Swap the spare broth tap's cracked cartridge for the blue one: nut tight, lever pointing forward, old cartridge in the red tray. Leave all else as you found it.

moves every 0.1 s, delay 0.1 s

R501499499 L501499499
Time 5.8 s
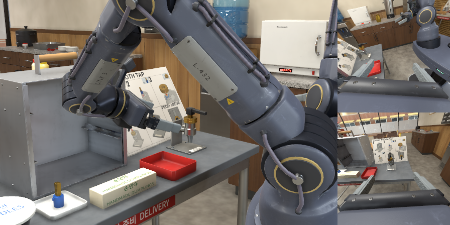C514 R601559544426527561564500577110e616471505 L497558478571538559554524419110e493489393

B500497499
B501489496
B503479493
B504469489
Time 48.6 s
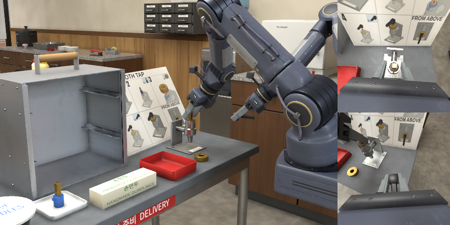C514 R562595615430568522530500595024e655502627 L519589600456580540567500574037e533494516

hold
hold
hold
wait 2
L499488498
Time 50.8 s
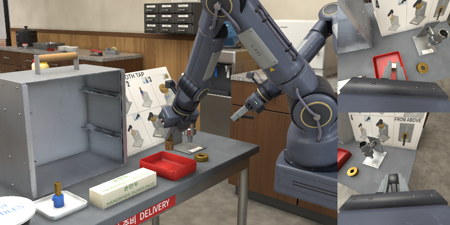C514 R562595615430568522530500595024e655502627 L499595551469580551586500551011e530489471

L499503497
hold
hold
hold
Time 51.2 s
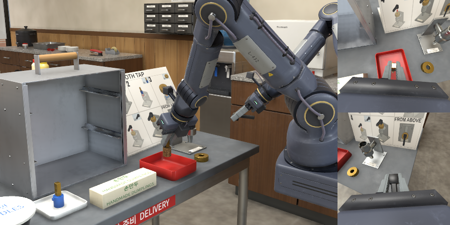C514 R562595615430568522530500595024e655502627 L498598549468580550584500554011e527492469

hold
hold
L501499500
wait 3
L501509499
L501518499
L501520500
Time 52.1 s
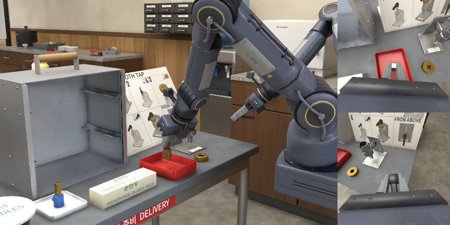C514 R562595615430568522530500595024e655502627 L498601549468580550584500554011e526494468

L501517500
L501515500
L500511500500499500522
L501506500
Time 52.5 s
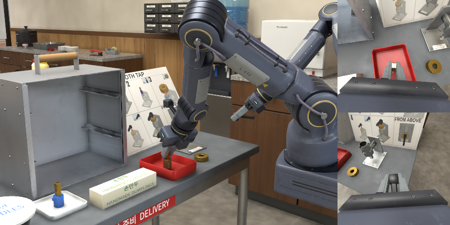C514 R562595615430568522530500595024e655502627 L498609549468580550584500554011e519504466

L501501499
hold
hold
hold
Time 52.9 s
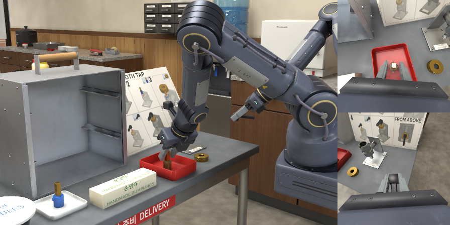C514 R562595615430568522530500595024e655502627 L498610549467580550584500554033e517506466

hold
hold
L504487495
L506475489500501500507
L500472480
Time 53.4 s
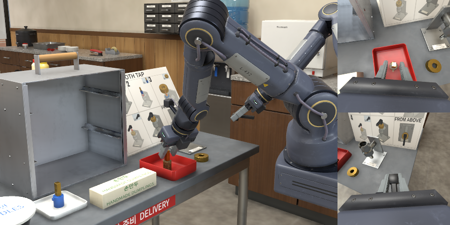C514 R562595615430568522530500595024e655502627 L499606548467580550584500554033e519503465

L489477473501500500500
L477485466501499499500
L468493463
L464495463500499499500
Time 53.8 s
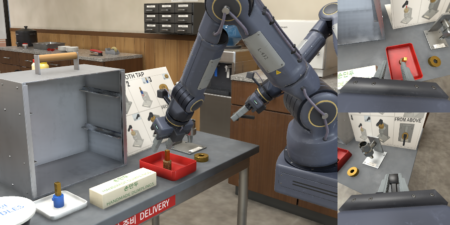C514 R562595615430568522530500595024e655502627 L492598536468580551584499554040e532490463

L463496462
L461495462499498499500
L461494462
L461492462498497499500
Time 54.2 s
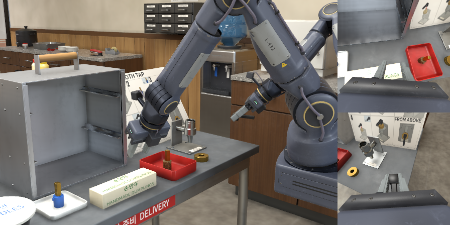C514 R562595615430568522530500595024e655502627 L475596520468581550583498556040e535486467

L460492461498496499500
L461491464498495499500
L460492463497494498500
L461496464497494498500
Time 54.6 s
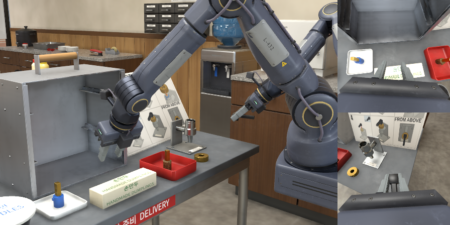C514 R562595615430568522530500595024e655502627 L457592503467583545579498561040e532488470

L460500463497494499500
L460506464496493499500
L460511466496492498500
L469514478496493498500e477527512
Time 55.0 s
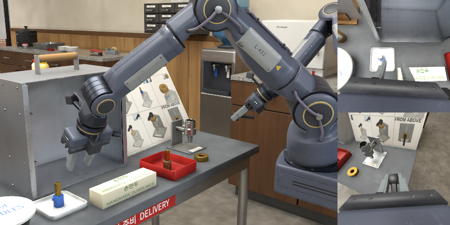C514 R562595615430568522530500595024e655502627 L439594488466586538573499568040e524496472

L478515487496493498500
L489508496
hold
L501499499
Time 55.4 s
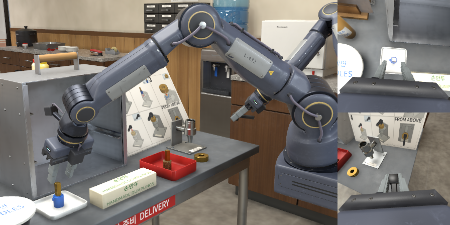C514 R562595615430568522530500595024e655502627 L431599483466589532568500574040e516505476

hold
L501501501
L499507503500497500500
L496514505500495500500
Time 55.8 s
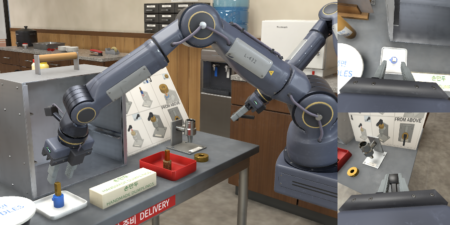C514 R562595615430568522530500595024e655502627 L431600483465588531567500574040e516505476

L494518506
L494518506500498501500
L495516505
L496511504500500500500
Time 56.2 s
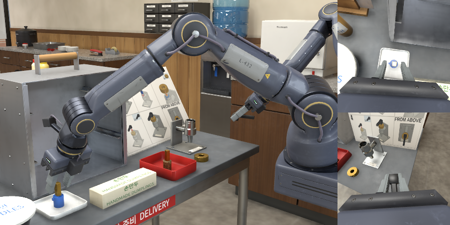C514 R562595615430568522530500595024e655502627 L428608486464588530563500577040e513510478

L498505502
hold
hold
L501499500500500500460
hold
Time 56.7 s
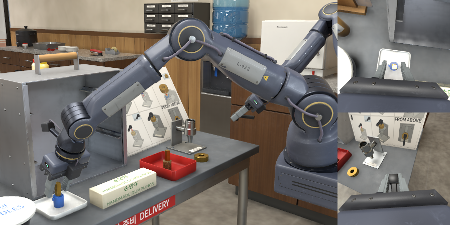C514 R562595615430568522530500595024e655502627 L427610487464588530564500577040e512513479

hold
hold
hold
hold
